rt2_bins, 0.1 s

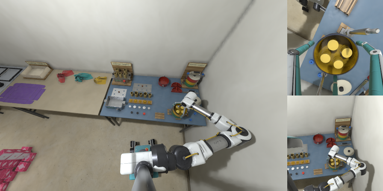R 443 -449 97, 1 -2 -100, 99 -17 2, 163, tips 0 -88 200, 76 44 200, -76 45 200. Base. Head -4 59. Camera 58 -16 1103, 51 -3 -86, -7 -100 -1

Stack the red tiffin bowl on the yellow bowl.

0 128 128 134 128 128 128 17 128 128 128 128 128 128 128 128 128 128 128 128 128 128
